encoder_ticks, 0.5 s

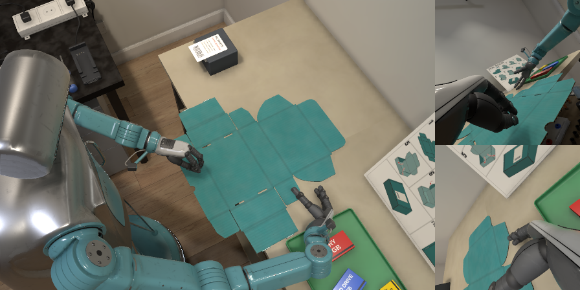R joints 46 21 -8 46 85 -66 38, 634 -213 65, 5 100 -7, 75 -8 -66, 96, tips 15 -12 123, 21 106 124, 4 107 126. L joints 5 30 -46 124 -10 -27 41, 384 5 49, 37 -49 -79, -71 40 -58, 0, tips 15 -39 125, 21 -51 125, 4 -51 126. Torso joints 281. Base. Camera 267 -524 1209, 16 44 -89, 90 -44 -6
2572,2287,1961,2569,3013,1297,2486,96,15,-12,123,21,106,124,4,107,126,2101,2391,1521,3455,1934,1738,2509,0,15,-39,125,21,-51,125,4,-51,126,281,0,0,2048

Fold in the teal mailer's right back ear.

2573,2281,1967,2561,3018,1303,2491,96,15,-12,123,21,106,124,3,107,126,2024,2331,1546,3364,1834,1885,2490,0,17,-60,116,20,-37,120,5,-44,122,281,0,0,2048
